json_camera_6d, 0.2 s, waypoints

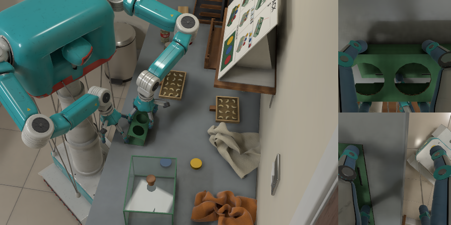R -213 76 1794, 25 65 71, -56 -50 66, 126, tips 0 -73 123, 72 0 123, 0 72 123, -73 0 123. L -110 15 1789, -15 61 78, 55 70 -45, 106, tips 0 60 123, 60 0 123, 0 -59 123, -59 0 123. Base. Camera 1419, 0 -64 -76
{"right": {"position": [-0.213, 0.076, 1.794], "rotation": [-0.791, 0.564, -0.237, -0.557, -0.504, 0.659], "gripper": 0.126, "thumb": [0.000, -0.073, 0.123], "index": [0.072, 0.000, 0.123], "middle": [0.000, 0.072, 0.123], "ring": [-0.073, 0.000, 0.123]}, "left": {"position": [-0.110, 0.015, 1.789], "rotation": [0.820, -0.364, 0.442, 0.553, 0.703, -0.448], "gripper": 0.106, "thumb": [0.000, 0.060, 0.123], "index": [0.060, 0.000, 0.123], "middle": [0.000, -0.059, 0.123], "ring": [-0.059, 0.000, 0.123]}, "base": [0.000, 0.000, 0.000]}

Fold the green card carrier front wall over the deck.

{"right": {"position": [-0.215, 0.080, 1.797], "rotation": [-0.798, 0.545, -0.256, -0.563, -0.524, 0.639], "gripper": 0.117, "thumb": [0.000, -0.065, 0.126], "index": [0.072, 0.000, 0.123], "middle": [0.000, 0.072, 0.123], "ring": [-0.064, 0.000, 0.126]}, "left": {"position": [-0.109, 0.016, 1.789], "rotation": [0.821, -0.358, 0.446, 0.550, 0.707, -0.445], "gripper": 0.091, "thumb": [0.000, 0.058, 0.124], "index": [0.060, 0.000, 0.123], "middle": [0.000, -0.057, 0.124], "ring": [-0.058, 0.000, 0.123]}, "base": [0.001, 0.000, 0.000]}
